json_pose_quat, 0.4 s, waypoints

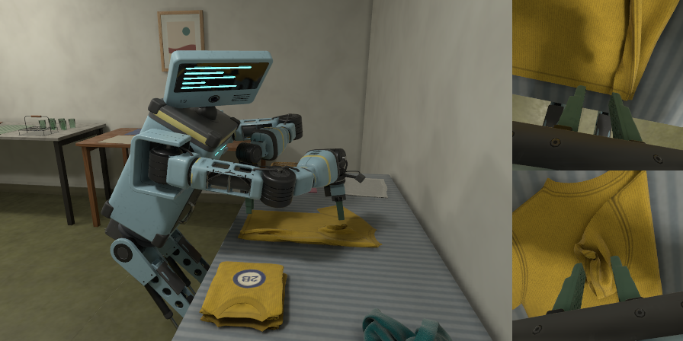R 604 1 859, 18 -1 -98, 0 -100 1, 35. L 278 -16 872, 0 0 -100, 0 -100 0, 32. Base. Camera 497 -1236 1388, -15 95 -29, 99 16 -1
{"right": {"position": [0.604, 0.001, 0.859], "rotation": [0.003, 0.996, 0.002, 0.088], "gripper": 0.035}, "left": {"position": [0.278, -0.016, 0.872], "rotation": [0.002, -1.000, 0.002, 0.000], "gripper": 0.032}, "base": [0.000, 0.000, 0.000]}

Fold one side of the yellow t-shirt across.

{"right": {"position": [0.608, 0.000, 0.828]}, "left": {"position": [0.267, -0.065, 0.839], "rotation": [0.000, -1.000, 0.002, 0.000]}}
